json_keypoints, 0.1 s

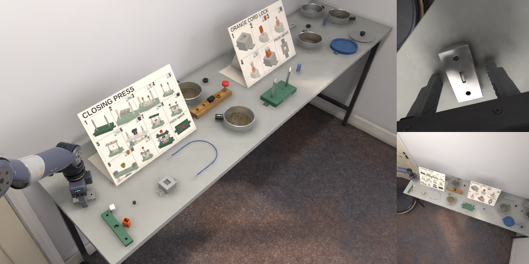R 542 -108 14, 0 0 -100, 95 30 -1, 62. Base. Camera -170 -528 1060, 71 2 -71, 3 -100 0
{"arm": {"points": [542.9, -107.3, 134.1, 503.3, -119.9, 14.4, 581.4, -95.6, 13.9]}, "base": [0.0, 0.0, 0.000]}

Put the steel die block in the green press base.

{"arm": {"points": [542.9, -107.2, 134.4, 522.4, -114.0, 14.5, 562.3, -101.5, 14.3]}}
